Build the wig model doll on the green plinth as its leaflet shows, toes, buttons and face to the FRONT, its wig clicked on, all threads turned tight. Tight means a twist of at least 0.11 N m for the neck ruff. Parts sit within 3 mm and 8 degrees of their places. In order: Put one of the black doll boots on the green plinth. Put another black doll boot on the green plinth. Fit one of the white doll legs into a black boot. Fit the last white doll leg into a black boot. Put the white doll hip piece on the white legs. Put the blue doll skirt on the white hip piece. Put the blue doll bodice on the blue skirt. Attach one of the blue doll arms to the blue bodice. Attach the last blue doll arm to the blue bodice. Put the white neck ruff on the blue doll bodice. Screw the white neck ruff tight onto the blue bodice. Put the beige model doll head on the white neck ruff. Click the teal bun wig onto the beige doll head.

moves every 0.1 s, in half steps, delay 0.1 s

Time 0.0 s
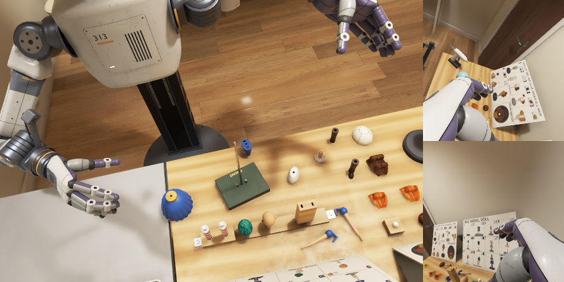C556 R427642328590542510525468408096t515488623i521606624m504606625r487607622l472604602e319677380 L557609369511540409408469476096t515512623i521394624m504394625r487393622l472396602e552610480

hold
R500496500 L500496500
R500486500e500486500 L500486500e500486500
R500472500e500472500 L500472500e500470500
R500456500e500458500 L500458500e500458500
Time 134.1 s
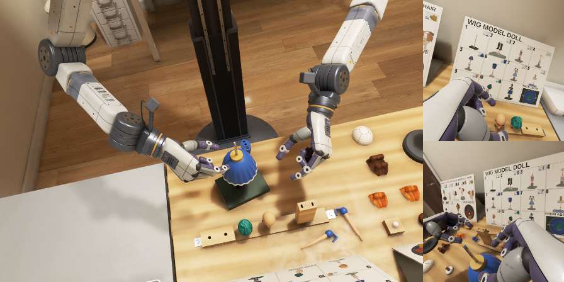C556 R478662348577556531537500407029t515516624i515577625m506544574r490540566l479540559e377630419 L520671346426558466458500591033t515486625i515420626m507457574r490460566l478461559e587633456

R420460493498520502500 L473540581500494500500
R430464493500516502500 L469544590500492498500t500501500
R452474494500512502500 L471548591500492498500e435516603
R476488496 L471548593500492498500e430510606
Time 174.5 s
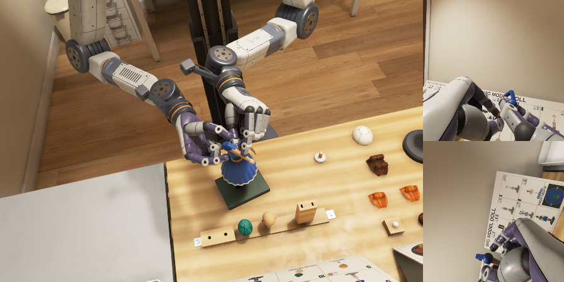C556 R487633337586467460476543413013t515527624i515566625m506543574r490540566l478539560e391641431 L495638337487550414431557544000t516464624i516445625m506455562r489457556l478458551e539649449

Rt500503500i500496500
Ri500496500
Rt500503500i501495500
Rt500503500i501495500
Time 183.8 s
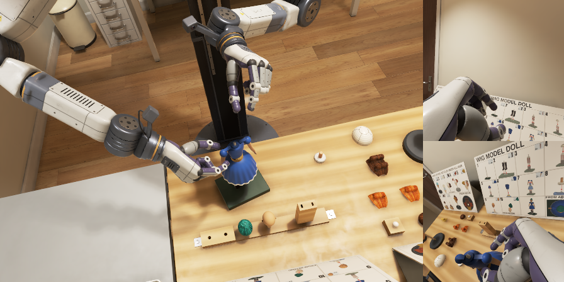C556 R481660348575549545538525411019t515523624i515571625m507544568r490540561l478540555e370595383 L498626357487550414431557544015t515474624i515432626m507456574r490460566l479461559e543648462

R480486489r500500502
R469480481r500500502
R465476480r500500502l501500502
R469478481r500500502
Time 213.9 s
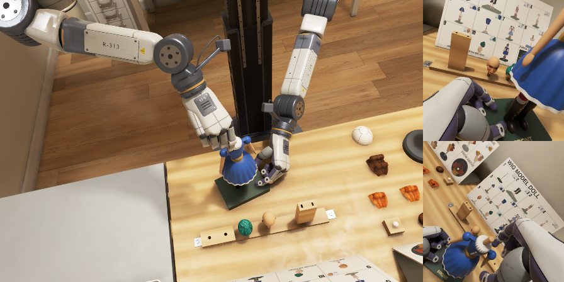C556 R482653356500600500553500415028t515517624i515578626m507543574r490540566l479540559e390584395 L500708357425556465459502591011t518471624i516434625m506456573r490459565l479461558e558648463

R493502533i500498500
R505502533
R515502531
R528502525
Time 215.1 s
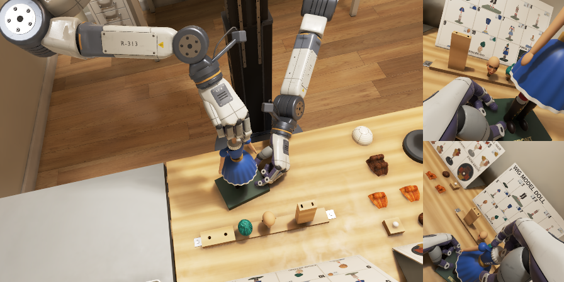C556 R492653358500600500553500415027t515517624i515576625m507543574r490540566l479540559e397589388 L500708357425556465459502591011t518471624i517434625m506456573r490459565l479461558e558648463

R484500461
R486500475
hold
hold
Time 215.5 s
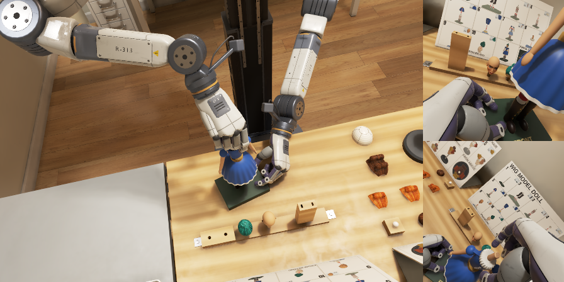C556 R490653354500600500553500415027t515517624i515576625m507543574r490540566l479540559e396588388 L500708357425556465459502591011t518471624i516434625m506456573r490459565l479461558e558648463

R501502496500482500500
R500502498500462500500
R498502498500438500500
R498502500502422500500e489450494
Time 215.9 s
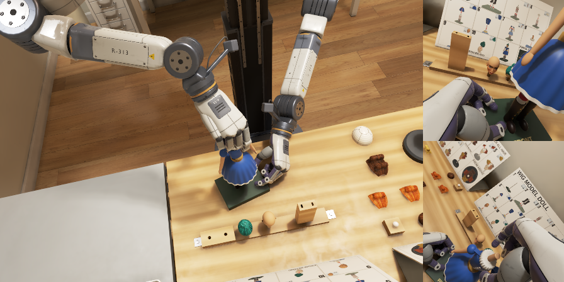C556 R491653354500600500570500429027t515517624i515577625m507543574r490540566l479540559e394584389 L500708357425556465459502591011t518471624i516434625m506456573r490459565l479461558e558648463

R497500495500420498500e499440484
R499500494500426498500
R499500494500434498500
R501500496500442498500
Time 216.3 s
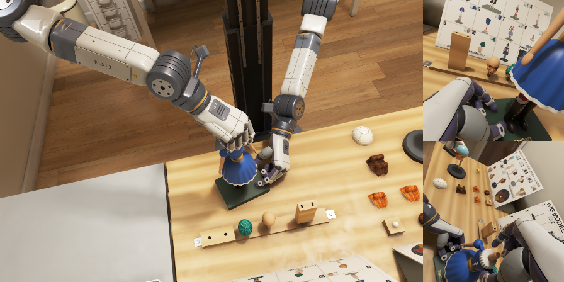C556 R490653354500600500596500470027t515517624i515577625m507543574r490540566l479540559e395575385 L500708357425556465459502591011t518471624i516434625m506456573r490459565l479461558e558648463

R498502498500454498500
R498508500
R498512500
hold
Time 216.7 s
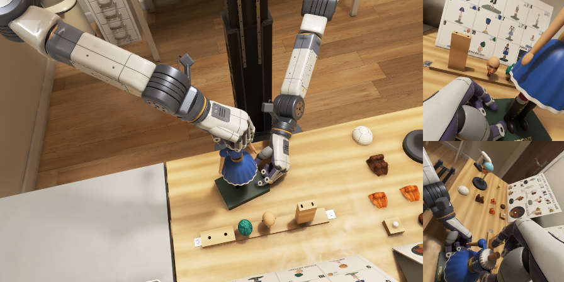C556 R490654354501600500600499490027t515517624i515577625m507543574r490540566l479540559e397575384 L500708357425556465459502591011t518471624i516434625m506456573r490459565l479461558e558648463

hold
hold
Rt500505500i500495500
hold
Ri500495500
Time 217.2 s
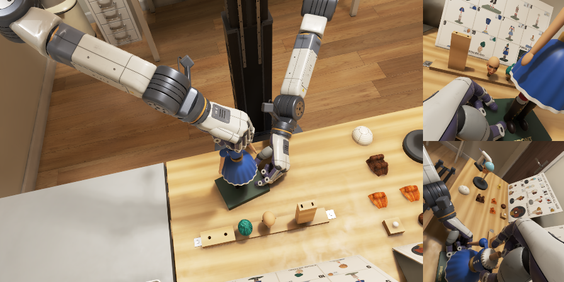C556 R490654354501600500600499490022t515521624i515573625m507543574r490540566l479540559e397575384 L500708357425556465459502591011t518471624i516434625m506456573r490459565l479461558e558648463

Rt500503500i500496500
Rt500503500i500495500
Rt500503500i500495500
Rt500503500i500501500
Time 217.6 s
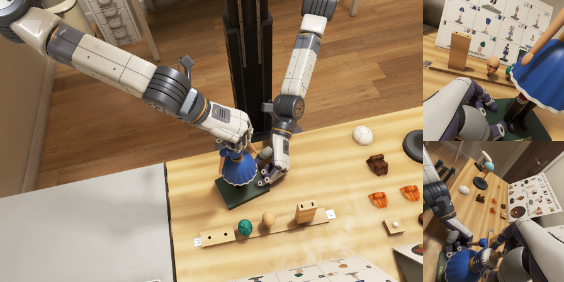C556 R490654354501600500600499490018t515524624i515570626m507543574r490540566l479540559e397575384 L500708357425556465459502591011t518471624i516434625m506456573r490459565l479461558e558648463

Ri501496499
Rt501511498i502487497m500500498r500500498l500500499
Rt502519495i503478494m500500497r500500497l500500497
Rt502522493i503476492m500500497r500500497
Rt502523493i503476492m500500497r500500497l501500498
R498502498500498500500m500500497r500500497l501501498
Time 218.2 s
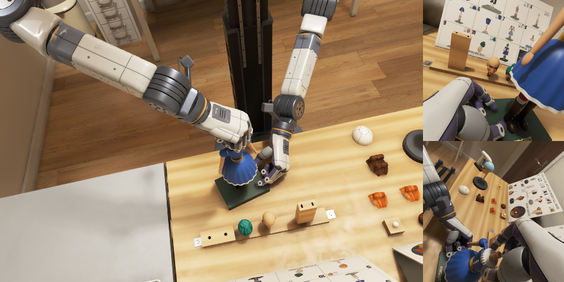C556 R490654354501600500600499490015t515526624i515568625m507543570r490540562l479540556e397575384 L500708357425556465459502591011t518471624i516434625m506456573r490459565l479461558e558648463

Ri504476492m500500497l501501498
Rm500500497r500500497l500500498
Rm500500497l500500498
R498502498500510500500m500500497r500501497l500500498
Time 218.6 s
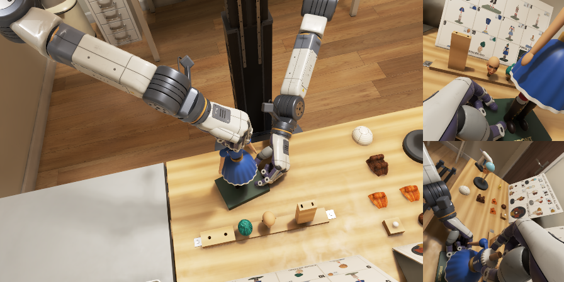C556 R490654354501600500600499491015t515526624i515568625m507543566r490540559l479540554e397575384 L500708357425556465459502591011t518471624i516434625m506456573r490459565l479461558e558648463

R499502496500522500500
R498502498500538500500m500501498l500501498
R498502498502550500500
R498502498502558500500m500501499r499501499
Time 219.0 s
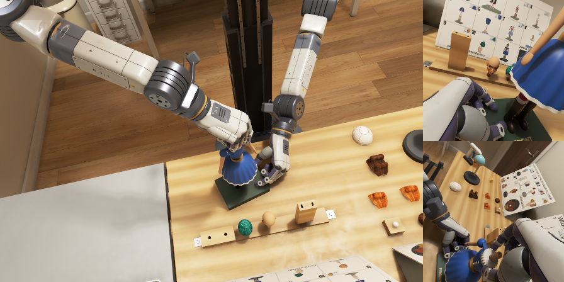C556 R490654354500600500595500470015t514526624i515568625m507544563r490541557l478541551e395575385 L500708357425556465459502591011t518471624i516434625m506456573r490459565l479461558e558648463

R496502497500562500500
R498502498500562500500
R498502498500562500500r500502499e501534508
R498502498500562500500
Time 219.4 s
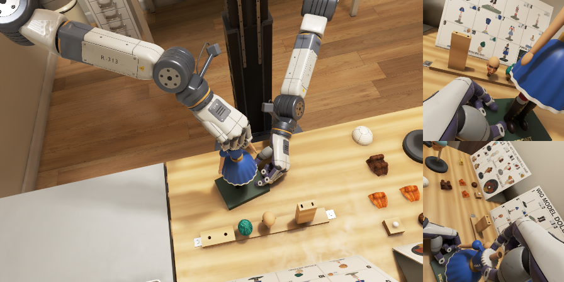C556 R491654354500600500576500435015t514526624i515568625m507545563r490542556l478541551e394581388 L500708357425556465459502591011t518471624i516434625m506456573r490459565l479461558e558648463

R498502498500562500500
R498502498500562500500
R496502497500562500500
R498502498500562500500e534534479
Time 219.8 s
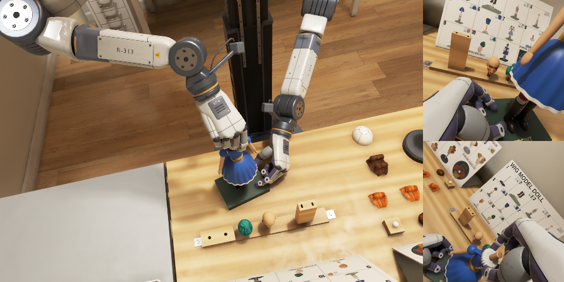C556 R490654354501600500544500410015t514526624i515568625m507545563r490543556l478541551e398589387 L500708357425556465459502591011t518471624i517434625m506456573r490459565l479461558e558648463

R498502498500562500500
R498502498500562502500
R498502498500562502500
R498502498500560502500
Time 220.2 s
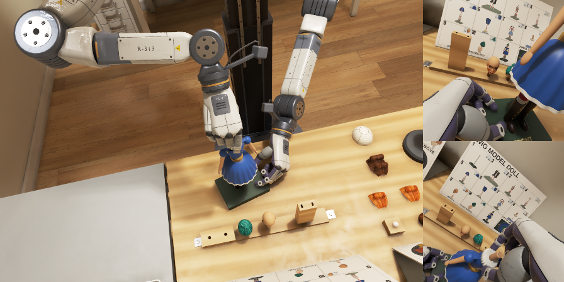C556 R490654354501600499504499400015t515526624i515568625m507545563r490543556l478541551e406596383 L500708357425556465459502591011t518471624i516434625m506456573r490459565l479461558e558648463

R498502498500560500500e552532478
R498500498502552500500
R498502498502540500500
R498502498502524500500
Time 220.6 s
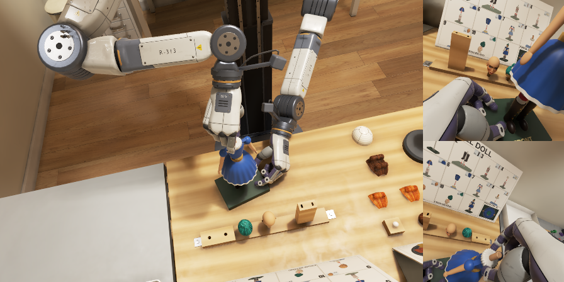C556 R491654354501600500470500405015t514526624i515568625m507545563r490543556l478541551e414601379 L500708357425556465459502591011t518471624i517434625m506456573r490459565l479461558e558648463

hold
hold
R498500500500500502500t502520494i503480494
Rt501508498i501491498
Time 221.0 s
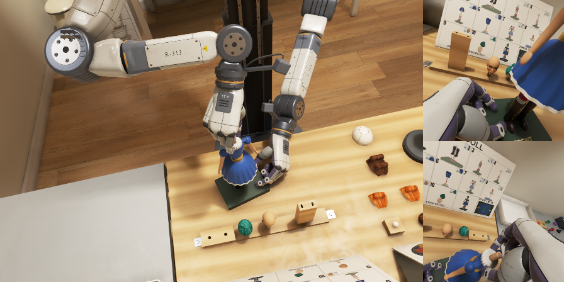C556 R490654354500600500465500406015t514526624i515568625m507545563r490543556l478541551e416602379 L500708357425556465459502591011t518471624i517434625m506456573r490459565l479461558e558648463

Rt500499500i500501500
Rt500497500i500502500
Rt500496500i500504500
R498502498t500493500i500507500m500499504r500498504l500500502
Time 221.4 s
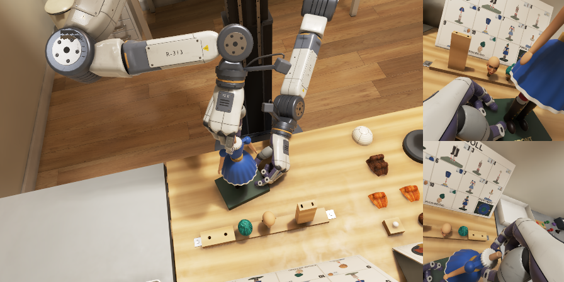C556 R490654354500600500465499406020t514523624i515571625m507545563r490543556l478541551e416602379 L500708357425556465459502591011t518471624i516434625m506456573r490459565l479461558e558648463

Rt501494500m500500506l500499503
Rt501497500i501503500m500500506r500498507l501498506
Rm499500506r500500504
Rm499499505r500500504l500500503
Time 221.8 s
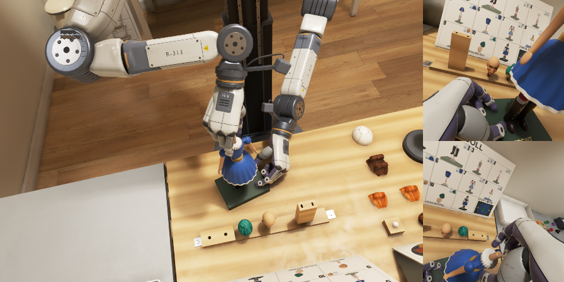C556 R490654354500600500465499406028t515517624i515576625m506544570r490541562l479539556e416602379 L500708357425556465459502591011t518471624i516434625m506456573r490459565l479461558e558648463

Rl500500502
Rm500500502r500500502
hold
Rr500499501l500500501
R498502498500492498500r500499501
R498502498500474498500
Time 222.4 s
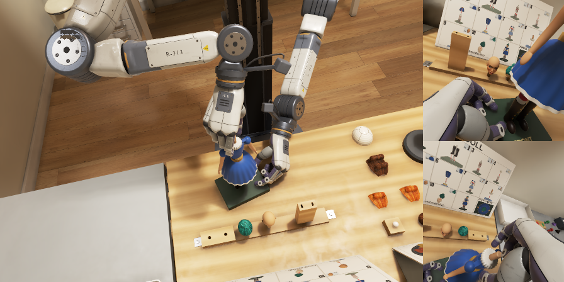C556 R490654354500600500465499406027t515517624i515576625m506543574r490541565l478539559e415602379 L500708357425556465459502591011t518471624i516434625m506456573r490459565l479461558e558648463

R497502495500448500500
R499500496500420500500e434448522
R498500498500402500500
R498500500500392498500
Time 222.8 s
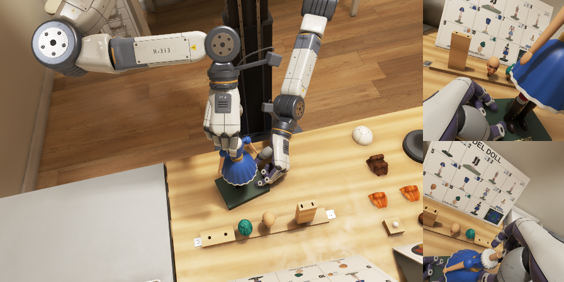C556 R490654353500600500503500400027t515517624i515576625m506543574r490540566l478539559e404594383 L500708357425556465459502591011t518471624i516434625m506456573r490459565l479461558e558648463

R498502500502390498500e433432536
R498502498502394498500
R498500498500400498500
R500500498500414498500e489442494
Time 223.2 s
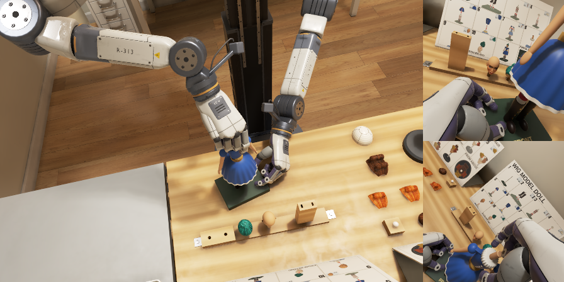C556 R490654354499600500568501426027t515517624i515576625m506543574r490540566l478539559e395582388 L500708357425556465459502591011t518471624i516434625m506456573r490459565l479461558e558648463

R501500496500426498500
R501502496500432498500e515444472
R499502496500436498500
R497502495500442500500
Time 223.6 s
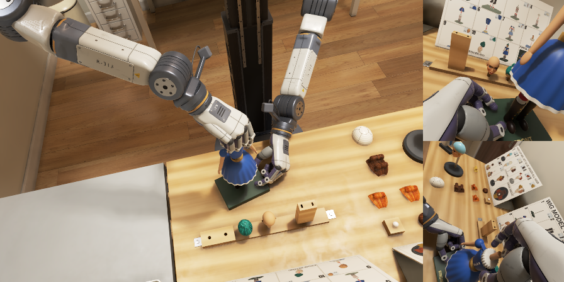C556 R490654354500600500595500468027t515517624i515576625m506543574r490540566l478539559e396572383 L500708357425556465459502591011t518471624i516434625m506456573r490459565l479461558e558648463

R499500496500458500500m500500501
hold
hold
hold
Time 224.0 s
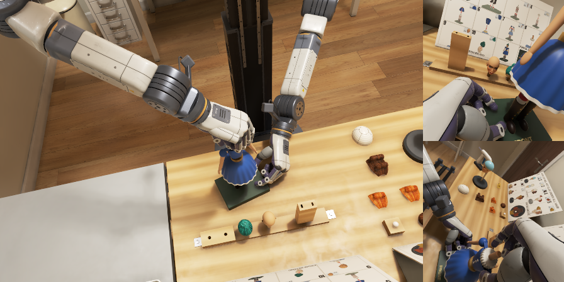C556 R490654353500600500600500490027t515517624i515576625m506543575r490540566l478539559e398570382 L500708357425556465459502591011t518471624i516434625m506456573r490459565l479461558e558648463

Rt500502500i499498500
Rt500505500i499495500
Ri500495500
Rt500504500i500495500
Rt500503500i500495500
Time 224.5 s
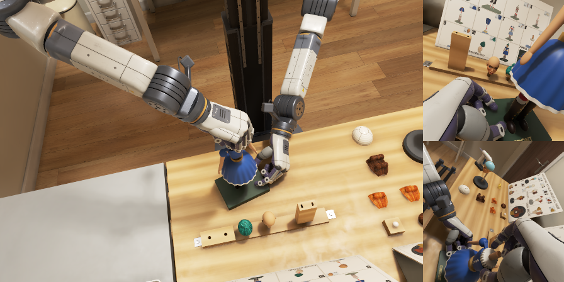C556 R490654354500600500600500490021t515522624i515572625m506543575r490540566l478539559e398571382 L500708357425556465459502591011t518471624i516434625m506456573r490459565l479461558e558648463

Rt500503500i500495500
Rt500503500i500499500
Rt500501500
Rt500506499i501491498m500500499l501500500
Rt501515496i502482495m500500497r500500497l501500498
Rt502523493i504474491
R498502498m500500497r500500497l501500497
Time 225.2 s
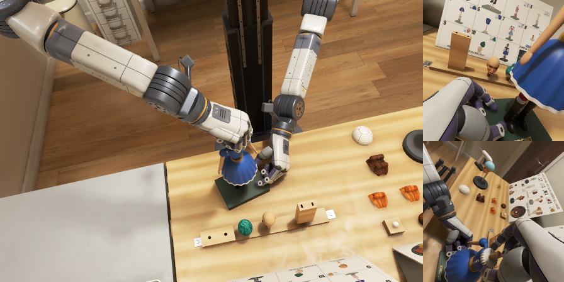C556 R490654354500600500600500490015t515526624i516568625m506543572r490540564l479539558e398571382 L500708357425556465459502591011t518471624i517434625m506456573r490459565l479461558e558648463

Rm500500497r500500497
Rm500500497l500500498
Rt503522493m500500497r500500497l500500498
hold
R498502498502502498500i502476492m500500497r500501497l500501498
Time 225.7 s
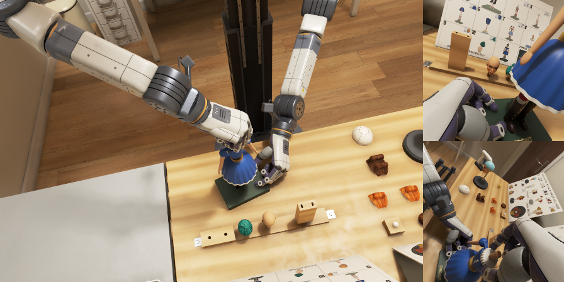C556 R490654353500600500600500490015t515526624i516568625m506543568r490540560l479540554e398571382 L500708357425556465459502591011t518471624i516434625m506456573r490459565l479461558e558648463

R498502498502512498500
R498502498500528500500m500500497r500501498l500501498
R498502498500544502500
R498502500500554500500
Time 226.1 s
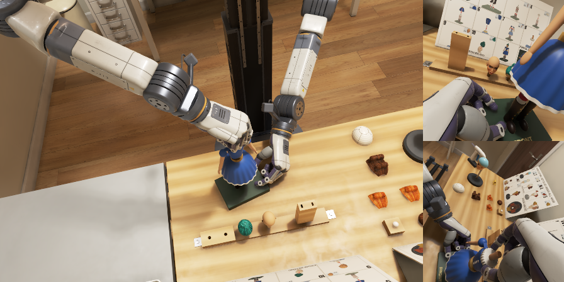C556 R490654354500600500597500475015t515526624i515568625m506543564r490541557l478541552e397570382 L500708357425556465459502591011t518471624i516434625m506456573r490459565l479461558e558648463

R498502500500560500500m500501499r499501499l500501499
R498502498500562500500
R498502498500562500500
R498502498500564500500m500501499r500502499
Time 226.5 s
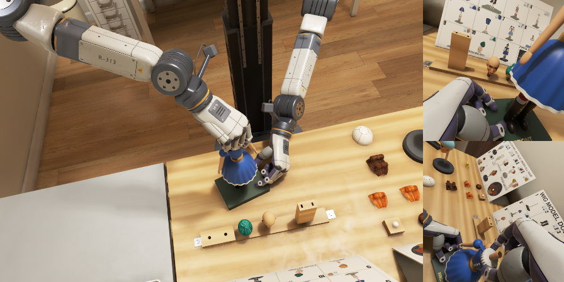C556 R490654354500600500580500440015t515526624i515568625m506544563r490542556l478542551e395577386 L500708357425556465459502591011t518471624i516434625m506456573r490459565l479461558e558648463

R498502498500564500500
R498500498500562500500e517534493
R498500498500562500500
R498502498500562500500
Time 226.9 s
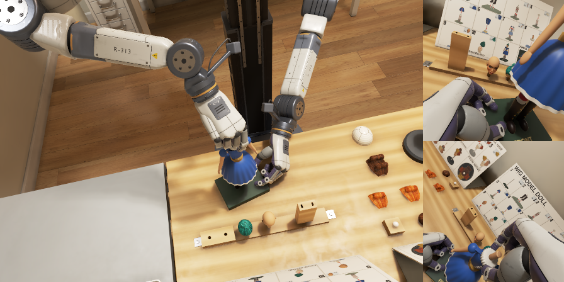C556 R490654354500600500549500413016t515526624i515568625m506545563r490543556l478542551e397584386 L500708357425556465459502591011t518471624i517434625m506456573r490459565l479461558e558648463

R498502498500562500500
R498502498500562500500e541532474
R498502498500562500500
R498502498500562500500
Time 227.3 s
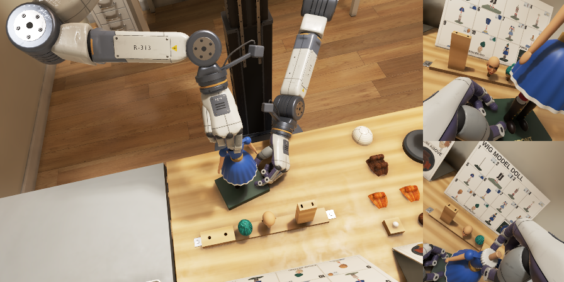C556 R490654354501600500510499401016t515526624i515568625m506545563r490543556l478542551e405591382 L500708357425556465459502591011t518471624i516434625m506456573r490459565l479461558e558648463

R498502498500562502500
R498500498500558502500
R498500498502548502500e544524481
R498502498502534500500
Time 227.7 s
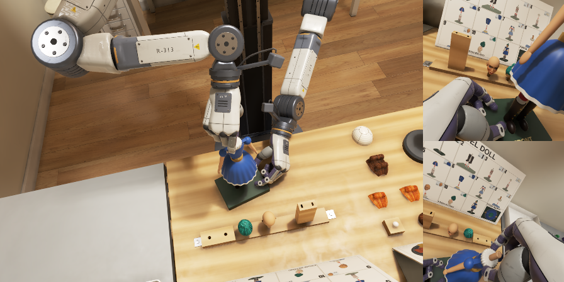C556 R490654354500600499473499404016t514526624i515568625m506545563r490543556l478542551e414598378 L500708357425556465459502591011t518471624i517434625m506456573r490459565l479461558e558648463

R498502498500518500500
R498500498500508500500
hold
hold
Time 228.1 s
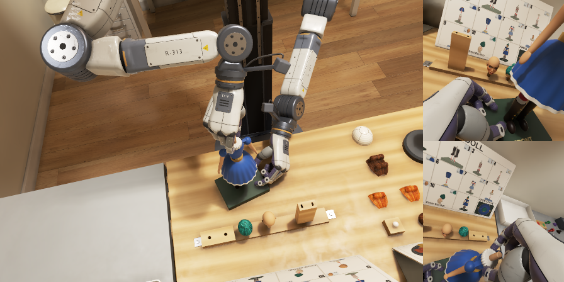C556 R491654354500600500465500406016t513525624i515568625m506545563r490543556l478542551e416599377 L500708357425556465459502591011t518471624i517434625m506456573r490459565l479461558e558648463

Rt505521494i503479493
Rt502509498i501490498
Rt500499500i500501500
Rt500498500i500503500
Rt500496500i500504500
R498502500t501493500i500507500m500499504r500499502l500499501
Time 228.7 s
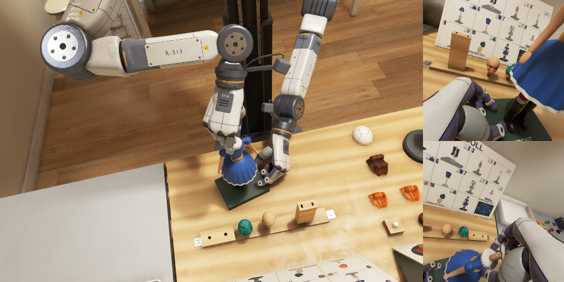C556 R490654354500600500465500406020t513523624i515570625m506545563r490543556l478542551e416599377 L500708357425556465459502591011t518471624i517434625m506456573r490459565l479461558e558648463

Rt502494500m500499506r500498506l501498505
Rt502497500m500500506r500499504l500499503
Ri500501500m500500506r500497504l501498503
Rm500499505r500498504l501499504
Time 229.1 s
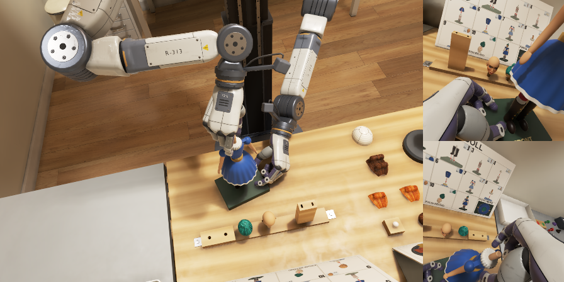C556 R490654354500600500465500406028t514517624i515577625m506544569r490542560l478540555e416599377 L500708357425556465459502591011t518471624i517434625m506456573r490459565l479461558e558648463

Rm500499504
hold
Rr500500502l500500502
Rm500500501
R499502496500494500500r500501501
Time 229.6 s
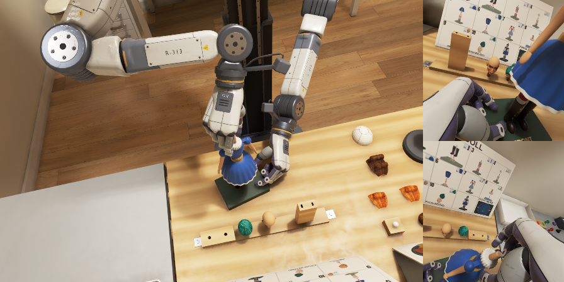C556 R490654354500600500465500406028t515517624i515577625m506543574r490540566l479539559e416599377 L500708357425556465459502591011t518471624i516434625m506456573r490459565l479461558e558648463

R499502496500476500500
R499502496500450500500
R498500498500422500500e435452524
R498500500500402500500
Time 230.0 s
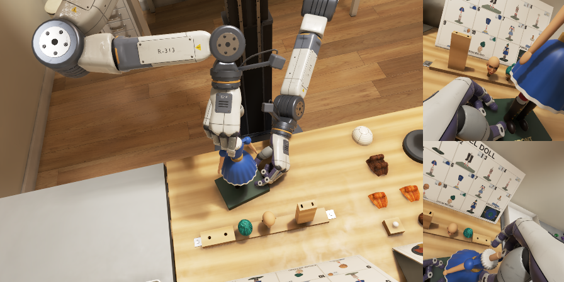C556 R490654353500600500493500400028t515517624i515577625m506543574r490540566l479539560e409594379 L500708357425556465459502591011t518471624i517434625m506456573r490459565l479461558e558648463

R498500500500392498500
R498502498502390498500e431434538
R498502498500392498500
R498500498500398498500
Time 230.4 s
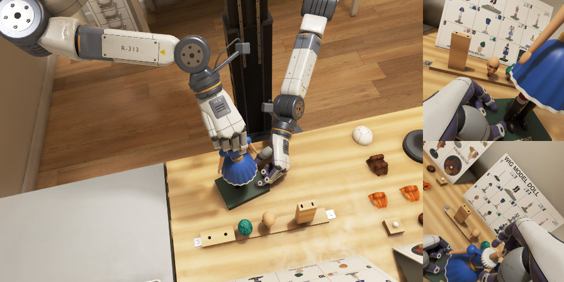C556 R490655354499600500560501420028t515517624i515577625m506543574r490540566l479539560e397582386 L500708357425556465459502591011t518471624i516434625m506456573r490459565l479461558e558648463

R498500498500412498500
R500500498502428498500e505436481
R501502496500436498500
R501500496500440498500
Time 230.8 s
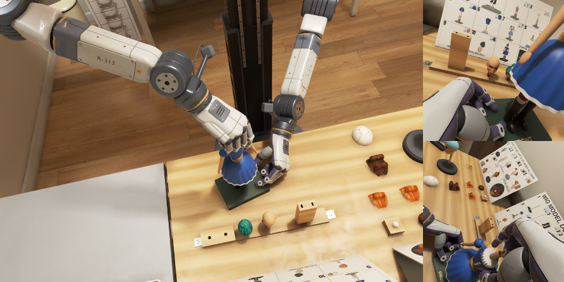C556 R490654354500600500592500461028t515517624i515577625m506543574r490540566l479539560e396571383 L500708357425556465459502591011t518471624i516434625m506456573r490459565l479461558e558648463

R499502496500442500500m500501501
R499500496500454500500
R498502498500472500500
hold
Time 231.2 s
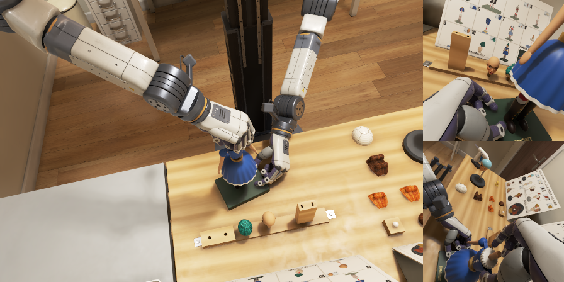C556 R490654353500600500599500490028t515517624i515577625m506544575r490540566l479539560e399567380 L500708357425556465459502591011t518471624i517434625m506456573r490459565l479461558e558648463

R498502500m500500499
hold
Rt500504501i500495500
hold
Rt500504500i500495500
